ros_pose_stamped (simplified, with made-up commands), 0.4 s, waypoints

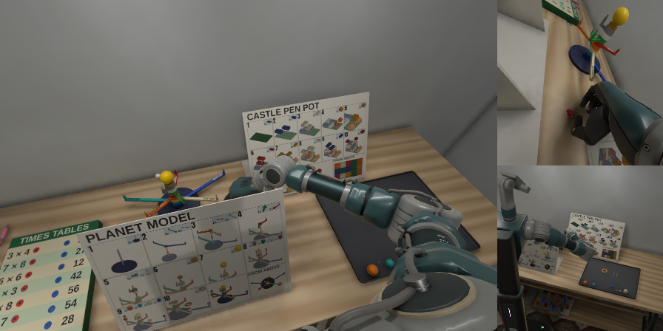R 494 -174 17, -5 3 -100, 63 78 -1, 9, tips 17 30 106, 18 64 108, 6 43 74, -10 40 66, -22 39 60. Base. Head -24 50. Camera 123 -36 706, 59 -26 -77, -41 -91 0
pose: {position: {x: 0.4941, y: -0.1744, z: 0.0168}, orientation: {x: -0.334, y: -0.942, z: -0.005, w: 0.028}}
gripper: {position: 0.0087}
thumb: {thumb_x: 0.0171, thumb_y: 0.0300, thumb_z: 0.1062}
index: {index_x: 0.0178, index_y: 0.0640, index_z: 0.1077}
middle: {middle_x: 0.0065, middle_y: 0.0435, middle_z: 0.0744}
ring: {ring_x: -0.0100, ring_y: 0.0401, ring_z: 0.0662}
little: {little_x: -0.0217, little_y: 0.0390, little_z: 0.0597}
base: {forward: 0.0000, left: 0.0000, turn_left: 0.000}
head: {pan: -0.419, tilt: 0.872}

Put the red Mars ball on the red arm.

pose: {position: {x: 0.4959, y: -0.1730, z: 0.0175}, orientation: {x: -0.338, y: -0.941, z: -0.005, w: 0.031}}
gripper: {position: 0.0097}
thumb: {thumb_x: 0.0171, thumb_y: 0.0299, thumb_z: 0.1062}
index: {index_x: 0.0177, index_y: 0.0634, index_z: 0.1077}
middle: {middle_x: 0.0064, middle_y: 0.0435, middle_z: 0.0747}
ring: {ring_x: -0.0103, ring_y: 0.0402, ring_z: 0.0665}
little: {little_x: -0.0214, little_y: 0.0390, little_z: 0.0600}
base: {forward: -0.0002, left: -0.0004, turn_left: 0.000}
